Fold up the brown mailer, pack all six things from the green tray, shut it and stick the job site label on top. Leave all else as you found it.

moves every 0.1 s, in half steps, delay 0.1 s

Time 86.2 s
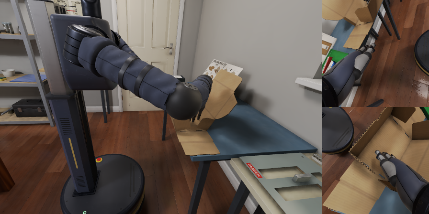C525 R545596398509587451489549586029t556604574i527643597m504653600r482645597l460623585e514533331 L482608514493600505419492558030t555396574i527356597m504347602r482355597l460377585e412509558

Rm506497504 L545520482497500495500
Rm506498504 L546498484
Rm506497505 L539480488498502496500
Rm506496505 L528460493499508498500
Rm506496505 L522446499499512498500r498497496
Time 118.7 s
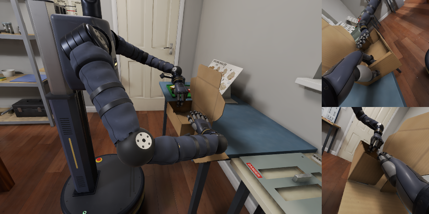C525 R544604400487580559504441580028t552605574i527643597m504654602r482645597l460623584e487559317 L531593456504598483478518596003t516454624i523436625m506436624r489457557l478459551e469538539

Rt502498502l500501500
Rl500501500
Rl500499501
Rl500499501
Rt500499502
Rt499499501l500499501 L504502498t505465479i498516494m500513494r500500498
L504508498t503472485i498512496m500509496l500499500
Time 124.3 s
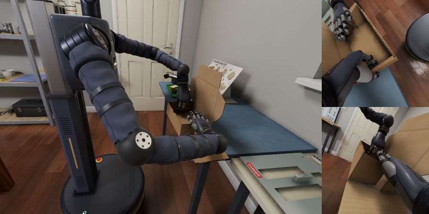C525 R544604400487580559504441580028t550605575i527643597m504654602r482645597l460622586e487559317 L532596454493594534479465591006t515458625i523437624m506436623r490457554l478458551e489528524

Rl499501499
Rt501499501 Lt501485495
Lt501485495i500502500
L497532506t501486495m500499500
L498536508t501488496i500501500
L496540509
Rt501499501l501500501 L496540509t501489496
L495540512i500501500
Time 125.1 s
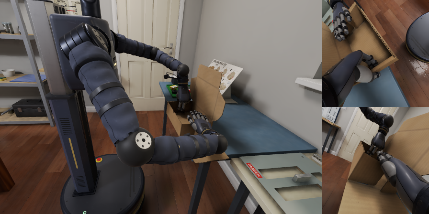C525 R544604400487580559504441580028t550605574i527643597m504654602r482645597l459623585e487559317 L532596454494594534479465591009t515459625i524436624m506435624r490457553l478458551e489528524

Rl501500500 Lm500499500
Rl500499501 Lt500489497
Rt502499500 Lr500500504
Rl499500500 Ll501501501
hold
Rt502499501
Rl500500499 Lr500500505
L494534510t500491498i499500500r500500503
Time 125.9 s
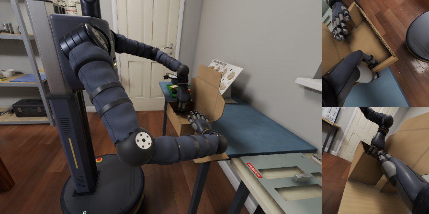C525 R544604400487580559504441580027t549606573i527643597m504654602r482645597l460624584e487559317 L532597454494594535479465591010t515460625i524436624m506434624r490457552l478459551e489528524

Rl500499500 L496528509t500497499i499500500r500500501
Rl500499501 L497520506t500501500i500499500m500499500
Rt501499502l500500501 L497512504t500501500i501498500m500498500
Rl500501500 L498504501t500502500i501496500m500496500r500500501
Rl500499502 Lm500499500
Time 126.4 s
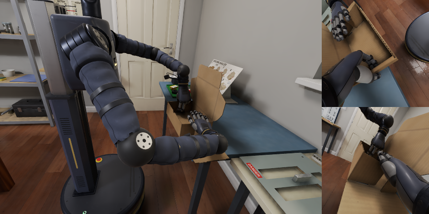C525 R544604400487580559504441580027t550606573i527643597m504654602r482645597l460623584e487559317 L532597454492593535479464591014t515463626i523435624m506433624r490457552l478459551e489528524

Rt500499502l500499501 Lt500502499m500502500
Lm500505500
Rt501498502 L501504502m500505500
Rt499499502l500499500 Lm500505500
Rl500499501 Li500502500
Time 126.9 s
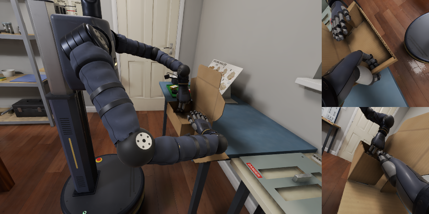C525 R544604400488580559504441580028t551606574i527643597m504654602r482645597l460623585e487559317 L531597454491593535479463591018t515465625i524432624m506433624r490457552l478459552e490528523

Rt498500501 Li500504500m500504499
Li500506500
Rl500499501 Li500505500m500504498
hold
Li499504499
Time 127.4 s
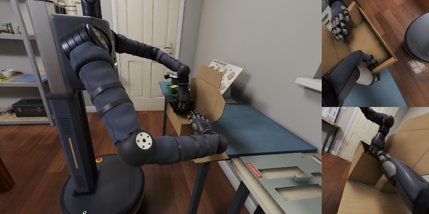C525 R544604400488580559504441580027t549606574i527643597m504654602r482645597l460622586e487559317 L531597454491593535479463591014t515465625i524436625m506436624r490457552l478459552e490528523

hold
Rl500501499 Li499504499
L502508504
L502512504i500504499
L502514504
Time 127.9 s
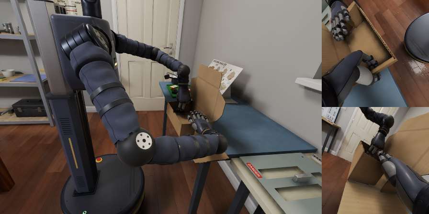C525 R544604400488580559504441580027t549606574i527643597m504654602r482645597l460622585e487559317 L531597454491593535479464591013t515465625i524438624m506438623r490457552l478459552e490528523

L500516504m499500500r500501501
L501520506m500498501
L499520507m500499501r500501502
L499518507t501499500
Rl500500501 Li499500500m500501500
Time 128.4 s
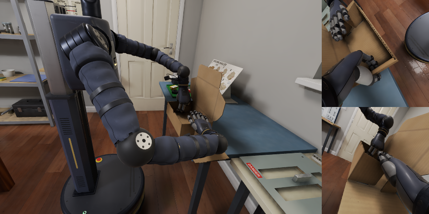C525 R544604400488580559504441580027t549606574i527643597m504654602r482645597l460623585e487559317 L531598453492593536479464591013t515467625i524440624m506437624r490458551l478459552e490529523

Lt501498500
Lr499500503
Rl499500500 Lt500497500r499500504
Li500500501
R500518500 Li501496501m500501501r500502514l501502508
R500514500 L500508509t500497499i501496501m500502501r500502515
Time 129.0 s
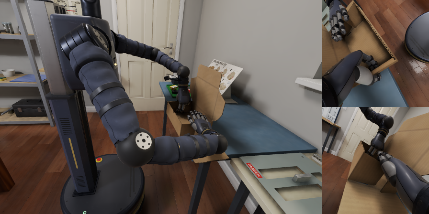C525 R544604400488580559503441580027t549606574i527643597m504654602r482645597l460624585e487559317 L531598453492593536479463591014t515467625i523439625m506438624r490458551l478459552e490529523

R500508500 L500500509
R498504501l500499500 L500492509t500493498i500501500m500499500
R498500501 L500486509t500490497i499504499m500501499r500501500l500500498
R498500501l501500500 L500488504t501490497m500503498r500500497
Rl501500500 Lt501490497m500503499l501500497
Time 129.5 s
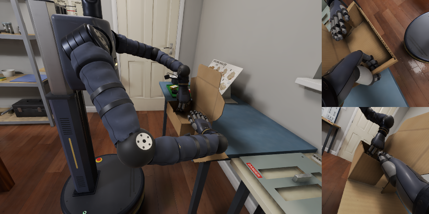C525 R544603400487580559504441581028t548606575i527643597m504654602r482645597l460622585e486559316 L531596455491593536480463591011t515464624i523438625m506438625r490459565l479461559e489528524

Rt501500500 Lm500501500r500500497l501499497
Li500501500r500500497
Ll500500498
Lr500500497l500500498
Rt501500500 Lr500500497l500500498
Rt502499500 Ll500499498
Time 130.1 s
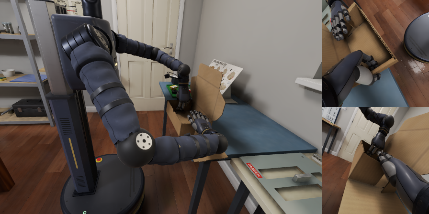C525 R544603400487579559504441580028t549606575i527643597m504654602r482645597l461622585e486559316 L531596455491593536480463591009t515463624i523439624m506439624r490457562l479460554e489528524

Rt502499500 Lr500500497l500499498
Rt503499500 L499500498r500499497l500499498
Rt501500500
Ll500499499
Rt501500500 Ll500499499
Rt502499500
Rt502499500 Lt500492498
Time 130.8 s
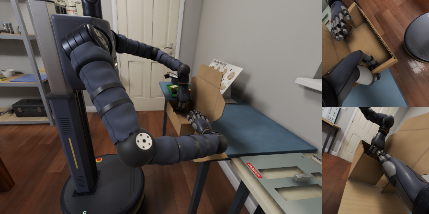C525 R544603400487579559504441580028t553605574i527643597m504654602r482645597l461622585e486559316 L531596454491593536480463591009t515463624i523439624m506439624r490455559l478458551e489528524

Rt502499500 L500502500r500501499
L500508500
Rt501499500 L501512502
L499512503r500501499
Rt499500500 L498514501i500502500
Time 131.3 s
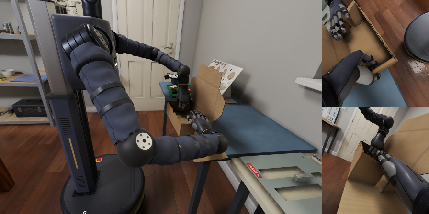C525 R544603400487579559504441580029t553604574i527643597m504654602r482645597l461622585e486559316 L531598454491593536480463591008t515463624i523439625m506439625r490455558l478458551e489529524

L498516501r500501499
L498516501r500501499
Rt499501500 Lr500501499
Rt498501500
Rt497501500 L497512504r500501499
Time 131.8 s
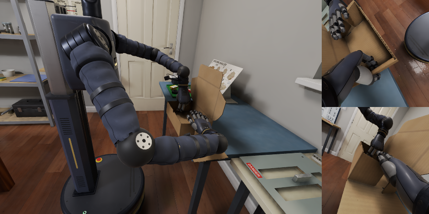C525 R544603400487579559504441580028t551605574i527643597m504654602r482645597l461622585e486559316 L531599454492593535479464591009t515463624i523440625m506439624r490456556l478458551e489529524

Rt499500500
Rt501499500
Rt502499500
Rl499500501 L497504504498498501500t500496499i500500499
Rt501500500 L498494505493500499500t500499500i500501500r500500501
Rl499500500 L498484505487500498500t500502500i500498500m500498500e487492521
Rl500498502 L500476504486498496500t500502500i500497500m500497500
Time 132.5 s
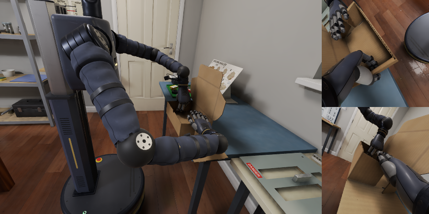C525 R544603400487579559504441580028t551605574i527643597m504654602r482645597l460623585e486559316 L531598455492594532480467592011t515465625i523440625m506439624r490455557l478458551e488529526

Rl500499500 L500478504485498497500t500502499i500497500m500496500
Rl500501498 L502486504477500496500i500498500r500500499
Rl500503496 L500492504472500495500t500497499i500499500
Rl500503495 L499492507471498493500t500494499r500501499
Rt500500501l500503495 L498494508472498495500t501491498
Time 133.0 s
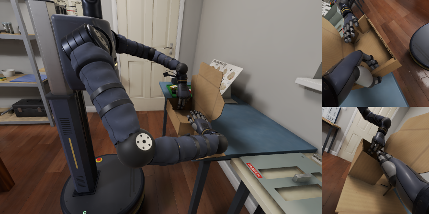C525 R544603400487579559504441580028t551605574i527643597m504654602r482645597l460620588e486559316 L532594455495599516479483596024t515475625i523436625m506435625r490455557l478458551e482530532

R500500500t499500501l499503495 L498494505472500495500t501487497
Rt500500501l499503495 L499492503471500493500t501484497r500501498
Rt503499501l499502495 L500492504471498493500t500480496
Rt504498500l499502495 L500494504477496495500t500476495m500501500
Rt502499500l499502495 Lt500472494i499502500
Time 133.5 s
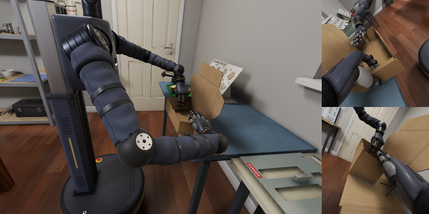C525 R544603400487580559504441580028t551605575i527643597m504654602r482645597l460622586e486559316 L531592455501600491479509597033t515483626i524434625m506434625r490455557l478458551e473535538

Rt503499500l499502495 Lt501478494
Rt502500500l499502494 L499502498497500499500t501482494i499503500m500502499
Rt503499500l500503494
Li500504499
Rl500500498 Lt501488496m500503499r500501500
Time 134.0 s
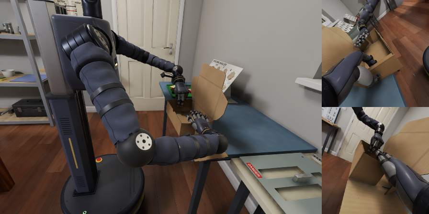C525 R544603400487579559504441580029t555604575i527643597m504654602r482645597l459624582e486559316 L531592455503599486478514597015t515465623i523434626m506434625r490456556l478458551e470537539

Rl500500499 Lt501489496i500504498
Lt501490496
Rl500501500 Li500504499
Rl500500501 Lt501491497r499500500
R500502500l500499502 L500498500501500502500t501499498i500497500m500496500r500500503l500501503
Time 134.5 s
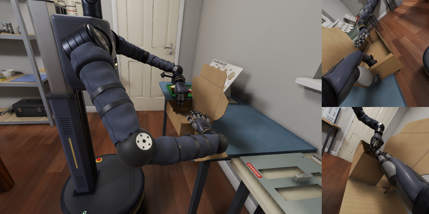C525 R544603400487579559504441580030t556604574i527643597m504654602r482645597l460626579e486559316 L531592455503599486478514597014t515465623i523436625m506435625r490456556l478458551e470537539

R500504500l500499503 L498498501504498503500t501501499i500495500m500494500r500503507
Rl500499503 L496498502505496502500t501503499i500494500m500493500l501502506
Lt500505500i500496500m500495500r500502506l501501503
Rl500498502 L498496501506500503500t500505501m500497500r500500502
R500506500t500500499 L500490500516500505500t500506501r500500502l500500502
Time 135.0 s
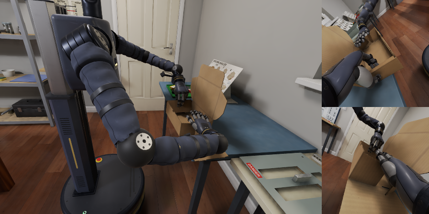C525 R544603400487579559504440580030t556604574i527643597m504654602r482645597l460625582e486559316 L531592456502599489477512597025t516468622i524429625m506428625r490459563l478460556e471535539

Rt499500500l500499501 L502488499519500505500t500505502r500500502
Rl500499501 L502492499511500503500t500504501m500502500e517482493
Rt500500501 Li500502500r500501501l500500502e506488499
Rt502499501l500499501 Li500503500
Rt501500500l500499501 Lm500503500
